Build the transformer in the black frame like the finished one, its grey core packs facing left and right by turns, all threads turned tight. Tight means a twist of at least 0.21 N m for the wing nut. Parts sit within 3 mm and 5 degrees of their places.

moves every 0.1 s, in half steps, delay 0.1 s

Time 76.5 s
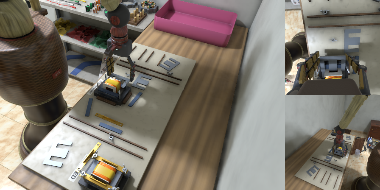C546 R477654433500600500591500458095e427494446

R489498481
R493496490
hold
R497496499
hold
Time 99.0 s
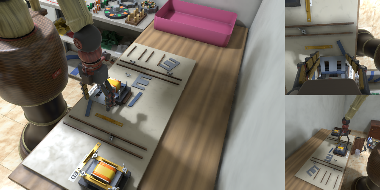C546 R458652392500600500410500543095e414493424

hold
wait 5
R503498508
R506498515
R508498519
R507496522
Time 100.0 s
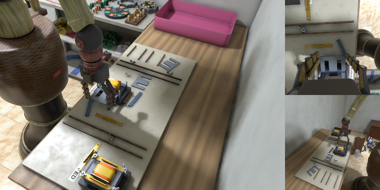C546 R459653394500600500410500543095e415493425

R507496522
R507496522
R510498525
R511498527
R508498523
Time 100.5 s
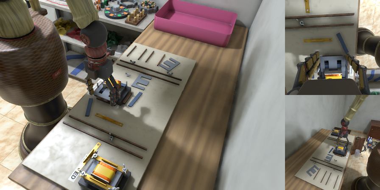C546 R462653400500600500410500543095e417493428

R507498517
R502498511
hold
R497496499
hold
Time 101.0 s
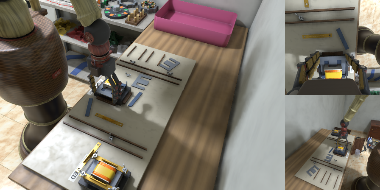C546 R464653403500600500410500543095e418493430

hold
hold
R497496499500500500510
hold
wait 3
R498498501
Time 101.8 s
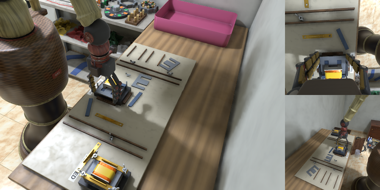C546 R463653403500600500410500543102e418493430

hold
hold
hold
hold
R496486498
R497476495500498500500
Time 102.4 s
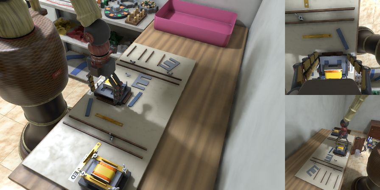C546 R463653403500600500410500543105e418493430

R502468496500492500500
R510468500500484500500
R526478502500466500500
R539492505500448500500
R553500507500432500500
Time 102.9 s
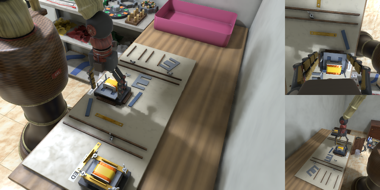C546 R467647403500600500403500525105e416490431

R563498508500422500500
R565496507499418498500
R563496508499416498500
R561496507500418500500
R561496507500420500500
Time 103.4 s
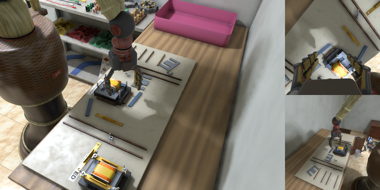C546 R485647405499600500412499452105e425495433

R554498505501430497500
R542506505501442497500
R527524501501462497500
R514540500500480500500
R504538499500492500500
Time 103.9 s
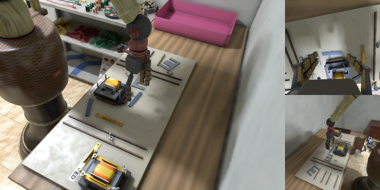C546 R497651406500600500448500415105e433501433

R500524500
R497508499
hold
hold
hold
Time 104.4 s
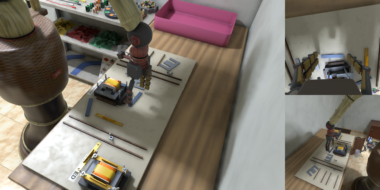C546 R497656406500600500450500414105e436506432

R497498499
hold
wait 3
R499504498
R499512498
R499520498
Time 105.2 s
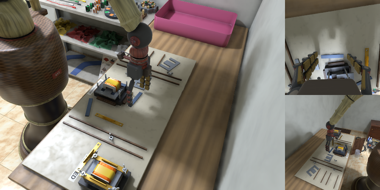C546 R497657406500600500449500414105e436506432

R499524498
R497520499
R496512501
R497502499
hold
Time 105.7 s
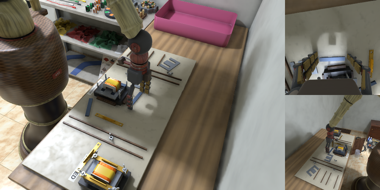C546 R497663406499600500449500414105e438510431

Re512498492
R497496499501500497478
hold
R497498499500500500500
hold
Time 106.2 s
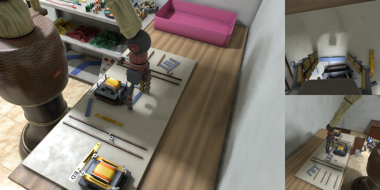C546 R497663406501600500449500414105e439509430

hold
R497496499
hold
hold
hold
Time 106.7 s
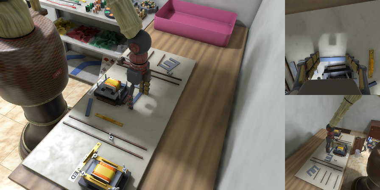C546 R497663406500600500449500414095e439509430

hold
R497482499
R497462499
R497432499
R494412499500502500500
R488410496500512500500
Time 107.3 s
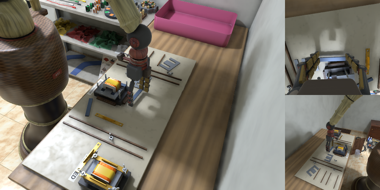C546 R497656406500600500449500414095e436504432

R475424495501528502500
R459454494501550502500
R443480490501568502500
R432494488500580500500
R427496489502586499500
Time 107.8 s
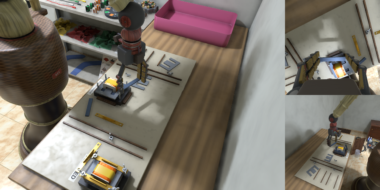C546 R489640405500600500423500437095e425493434

R424496488502590499500
R423498489501588502500
R430496489501582502500
R438500491501574502500
R452514494501556502500
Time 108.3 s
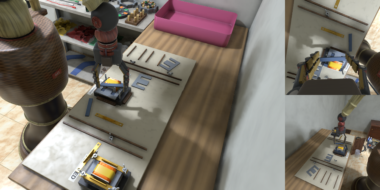C546 R470640402501600500401501512095e414487433

R468530495498538501500
R486544500498518501500
R497546507
R502534511500500500500
R503516512
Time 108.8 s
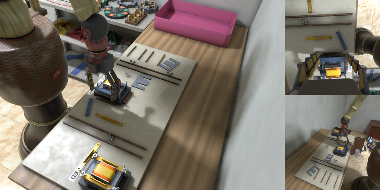C546 R463649401500600500409500542095e416491430

R500504507
hold
hold
hold
hold
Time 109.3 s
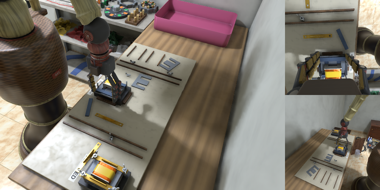C546 R463652403500600500409500542095e418492430

hold
R498496501
hold
hold
hold
R497498499500500500511
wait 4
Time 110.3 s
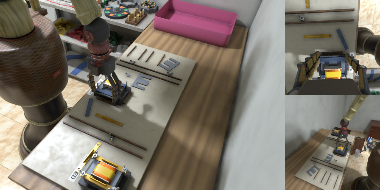C546 R463652403500600500409500542096e418492430

hold
hold
hold
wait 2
R494504492
R492510481
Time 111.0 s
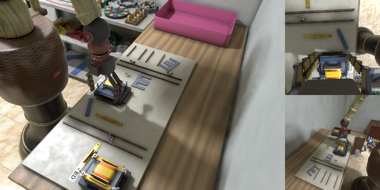C546 R463652403500600500409500542106e418492430

R499510477
R513506477
R535502476
R551498475
R553496481
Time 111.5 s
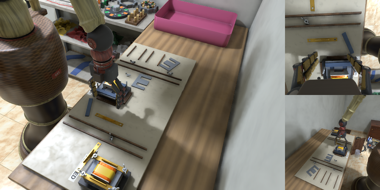C546 R468655396500600500409500542106e420496426

R542496491
R524496508
R513496520
R507496522
R507496517
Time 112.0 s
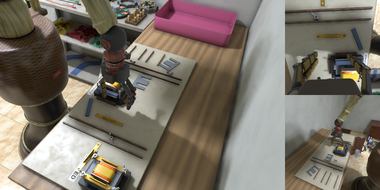C546 R477655397500600500409500542106e425499426

hold
hold
hold
hold
R495490496
